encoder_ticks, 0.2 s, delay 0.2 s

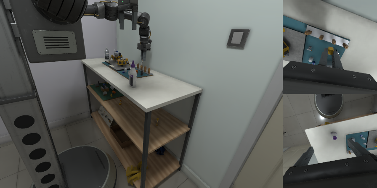R joints 154 7 -126 122 -34 41 -154, 380 -76 1160, 0 0 -100, 0 100 0, 110. L joints 99 3 -118 48 -74 24 -40, 667 150 938, 1 0 -100, 5 -100 0, 14. Torso joints 735. Camera -13 -721 1146, 55 71 -43, 80 -60 4
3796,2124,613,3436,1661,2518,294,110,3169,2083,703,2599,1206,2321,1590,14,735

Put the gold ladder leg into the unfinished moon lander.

3794,2124,612,3436,1661,2516,293,110,3267,2311,718,2948,1214,2261,1654,9,735
